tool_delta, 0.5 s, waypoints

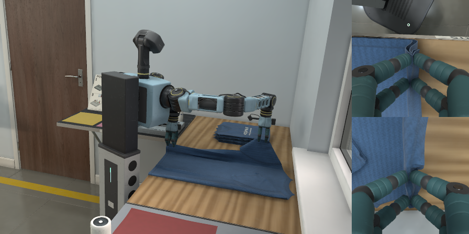R 494 623 1679, 0 100 2, 27 -2 96, 0, tips 18 -8 129, 19 6 128, -19 8 129, -19 -7 129. L 7 715 1783, -3 100 -9, 26 10 96, 0, tips 18 10 129, 19 -6 128, -19 -8 129, -19 8 129. Base. Camera 779, 1 30 96, 100 -5 0

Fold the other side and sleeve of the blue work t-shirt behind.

R500458487500500500500t500519489i500472482m500470480r500528481 L500485497503499500500t500481490i500526482m500529481r500472482 B500500500
